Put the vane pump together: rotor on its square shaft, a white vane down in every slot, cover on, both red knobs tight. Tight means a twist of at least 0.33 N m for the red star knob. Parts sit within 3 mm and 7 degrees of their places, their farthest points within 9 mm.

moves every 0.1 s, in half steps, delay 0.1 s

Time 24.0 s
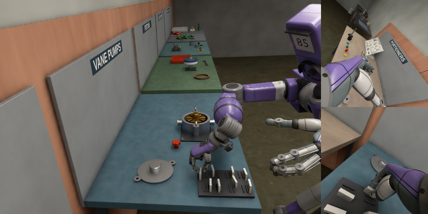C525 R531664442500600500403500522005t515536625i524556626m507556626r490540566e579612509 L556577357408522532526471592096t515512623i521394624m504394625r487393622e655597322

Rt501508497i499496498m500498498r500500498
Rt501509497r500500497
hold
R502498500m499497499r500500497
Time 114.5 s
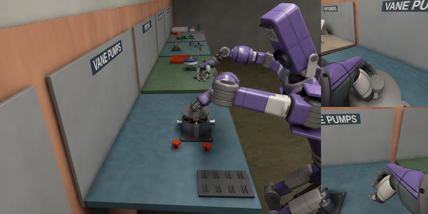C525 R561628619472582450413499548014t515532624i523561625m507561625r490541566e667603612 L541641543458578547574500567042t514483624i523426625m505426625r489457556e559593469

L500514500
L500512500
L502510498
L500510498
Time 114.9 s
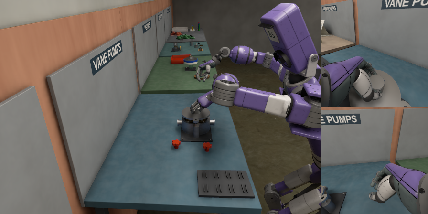C525 R561628619472582450413499548014t515532624i523561625m507561625r490541566e667603612 L541644543459579546575500567042t514483624i523426625m505426625r489457556e559593469

hold
L500500500
hold
hold
L500500500
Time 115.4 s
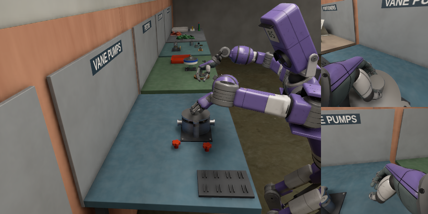C525 R561628619472582450413499548014t515532624i523561625m507561625r490541566e667603612 L541645543459579546575500567042t514483624i523426625m505426625r489457556e559594469

L500504500498500500500
L500510500
L500516500
L500516500500500502500
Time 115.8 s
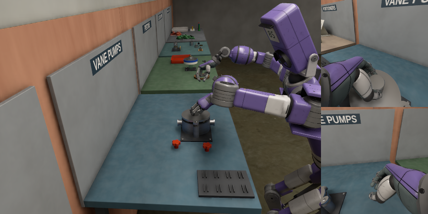C525 R561628619472582450413499548014t515532624i523561625m507561625r490541566e667603612 L541648543459579545575500567042t514483624i523426625m505426625r489457556e559595470

L500514500
L500508500
L498504500
hold
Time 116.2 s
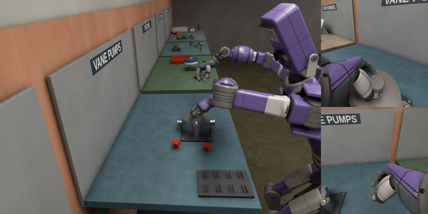C525 R561628619472582450413499548014t515532624i523561625m507561625r490541566e667603612 L541650543458579545575501567043t514483624i523426625m505426625r489457556e559596470

hold
L498504500t503477495i499512498m500511497
Lt499500500i500501500m500501500
Lt500501500i500499500m500499500
Lt500501500i500498500m500498500
Lt500501500i500498500m500498500
Li500497500m500497500
Lt501507500i500492500m500492500r500501504
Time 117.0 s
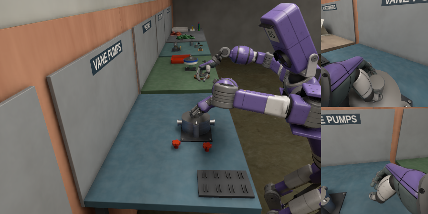C525 R561628619472582450413499548014t515532624i523561625m507561625r490541566e667603612 L541650543458579545575501567048t514487624i523424625m505424625r489457556e559597470

Lt501505500i500494500m501493500r500501505
Lt501502500i500497500m501497500r500500506
Lr501501505
Lt500498500i501500500r501501505
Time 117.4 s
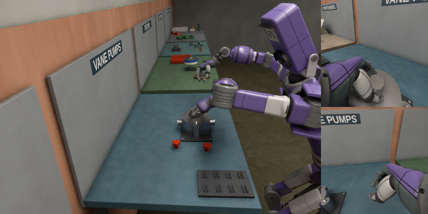C525 R561628619472582450413499548014t515532624i523561625m507561625r490541566e667603612 L541650543458579545575501567059t515491624i523417625m506417625r489458561e559597470

hold
Lr500501502
hold
hold
L500476500498500500500t500497500i500501500m500501500
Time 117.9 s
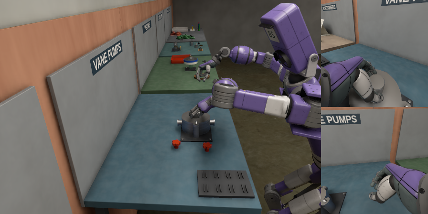C525 R561628619472582450413499548014t515532624i523561625m507561625r490541566e667603612 L541650543458579545575501567057t515489624i524417625m506418625r490460566e559597470

L500448500496502497500t501489500i499505500m500505500r500500499
L498412500491506494500t500497500i500502500m500501500r500500501
L498392498485508490500t500489499i499506500m500506499r500500499e514422488
L499382492482510489500t499504500i500499500m500499500r500500501e521408483
